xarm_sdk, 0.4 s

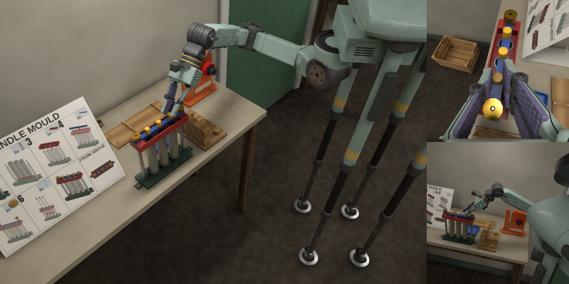R 723 190 235, 33 63 -70, 88 -47 -1, 15. Base. Camera 525 1042 1003, 5 -69 -73, -100 -8 1
arm.set_servo_cartesian([723.3, 189.8, 234.6, -179.4, -45.4, 61.2])
arm.set_gripper_position(104)
base.move(0.0, 0.0, 0.0)

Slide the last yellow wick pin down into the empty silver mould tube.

arm.set_servo_cartesian([722.7, 189.5, 233.9, -179.4, -45.4, 61.3])
arm.set_gripper_position(177)
